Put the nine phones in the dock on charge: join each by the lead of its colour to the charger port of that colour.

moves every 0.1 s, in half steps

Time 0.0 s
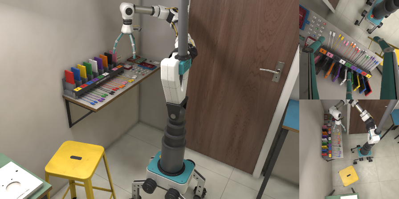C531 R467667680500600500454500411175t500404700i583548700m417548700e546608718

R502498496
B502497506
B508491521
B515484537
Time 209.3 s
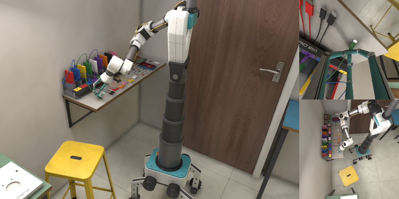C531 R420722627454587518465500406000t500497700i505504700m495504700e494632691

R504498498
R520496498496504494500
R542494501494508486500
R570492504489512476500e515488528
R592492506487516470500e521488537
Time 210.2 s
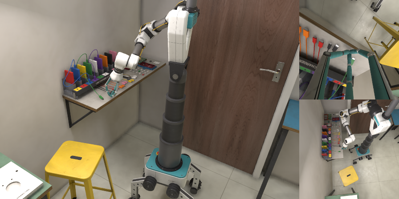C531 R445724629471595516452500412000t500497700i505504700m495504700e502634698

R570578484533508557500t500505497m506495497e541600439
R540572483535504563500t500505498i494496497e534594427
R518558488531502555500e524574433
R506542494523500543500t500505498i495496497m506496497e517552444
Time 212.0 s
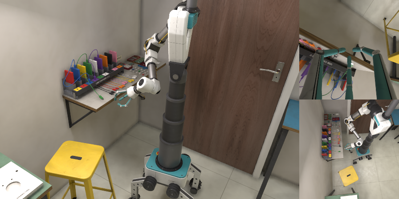C531 R455733625437567538448500414027t500480699i517510699m483510700e509653682

R468388481496498492500t500503500i498499500m502498500e463458521
R438396493492494482500t500505500i496498500m504497500e457442533
R412412500487492472500m504497500e455426545
R390430509483488466500t500505500i496498500m504498500e455414551
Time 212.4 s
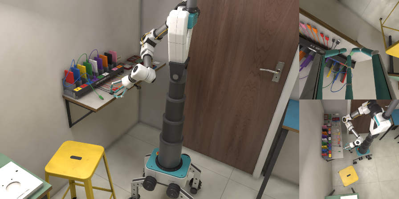C531 R447714623442574533451501413019t500484699i514508699m486508700e502645686

R380448513479486461500t500503499i496498499m504498499e457412547
R384476515479488463500t500505498i493496497m507496497
R398504516483490472500t500501500i499499500m501499500
R428526512488494482500t500504500i496497499m504497499
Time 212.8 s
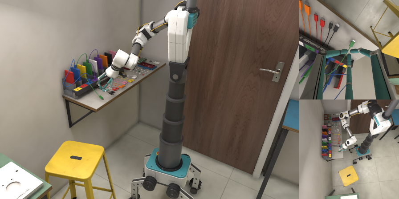C531 R429710625457588521457500410007t500489698i508505698m492505698e496632692

R456536509t500503499m503498499
R480528506t500498501i502501501m498501501
R492516502
hold
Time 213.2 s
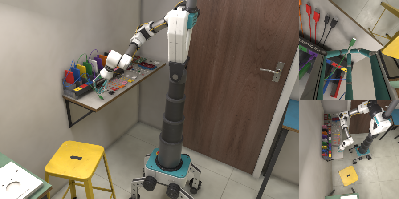C531 R423716627460590518458500409010t500488699i510505699m491505699e495632691

hold
R502498498m499501500
hold
R500504500502502502500
R496516502502504504500
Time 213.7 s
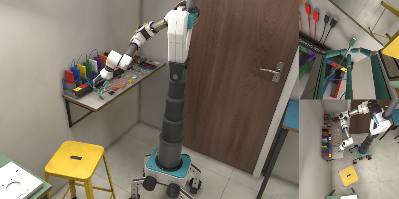C531 R423716627460590518458500409013t500487700i511506699m489507699e495633691

R492524502504504504500
R492526502502504504500
R492522502
R492522502
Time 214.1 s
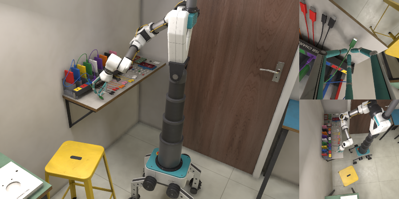C531 R421720628459589520456500410013t500487700i511506699m489507699e495635689

R494516502
hold
hold
hold
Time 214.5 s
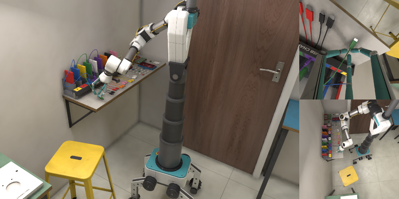C531 R420722628458589520456500410013t500487700i511506699m489507699e496636689

Rt500505500i496498500m504498500
hold
Rt500506500i496498500m504498500
Rt500506500i496497500m504497500
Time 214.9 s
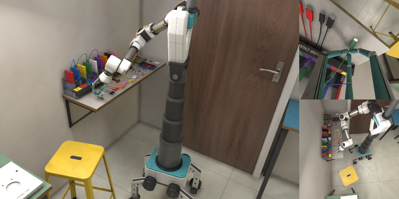C531 R420722628458589520456500410006t500491700i508505699m491505700e496636689

Rt500506500i496497500m505497500
Rt500507499i495496500
Rt500503498i494496499m507496499
Rt500503498i493495498m508495498
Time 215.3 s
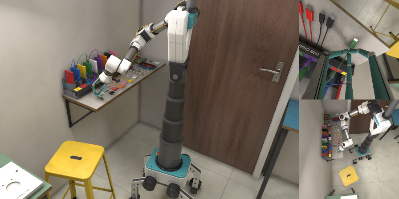C531 R420722628458589520456500410004t500492701i507505701m492505701e496636689

Rt500506498i496497498m505497498
Rt500510497i492495496m508495496
R502492496
R506484494
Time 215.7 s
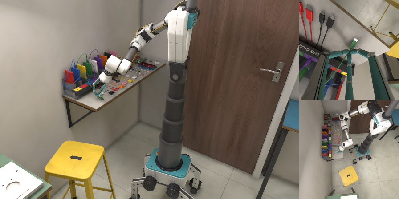C531 R420722628458589520456500410002t500493701i506506701m494505701e496636689

R510474492e496488506
R512470492e494486508
R510474494502500500500
hold
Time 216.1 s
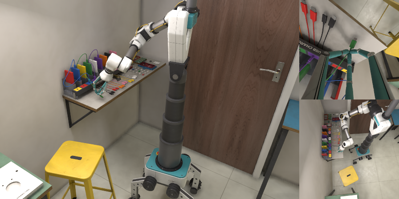C531 R422718627458589520456500410002t500493701i506506701m494505700e495634690

hold
hold
hold
hold
